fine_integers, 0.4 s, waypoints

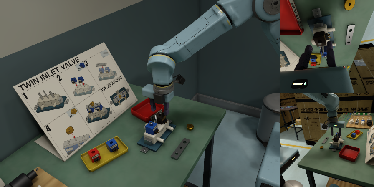R 507 239 100, 0 1 -100, -100 -2 0, 42. Base. Camera 160 803 603, 53 -66 -53, -82 -57 -11
50695,23883,10037,-22416,21969,94,4163,0,0,0

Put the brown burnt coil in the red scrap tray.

51170,23761,7505,-22383,21973,61,4163,-2,-1,0
